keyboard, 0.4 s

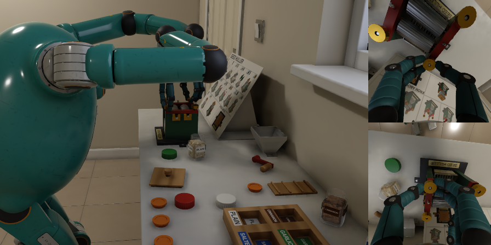R -49 330 1175, 2 100 2, -27 -2 96, 18, tips 0 -19 145, 12 17 146, -12 16 146. L 31 329 1289, -2 100 -3, -63 1 78, 17, tips 0 19 145, 12 -16 146, -12 -15 145. Base. Camera 1284, 1 32 95, 100 -2 0

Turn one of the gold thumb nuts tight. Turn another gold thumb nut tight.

R> i1 e37 j1 x17 thumb 0 12 -6 index 0 -10 -4 middle 0 -9 -4 L> w1 k1 e37 l1 x16 thumb 0 -3 -1 index 0 2 -1 middle 0 2 0
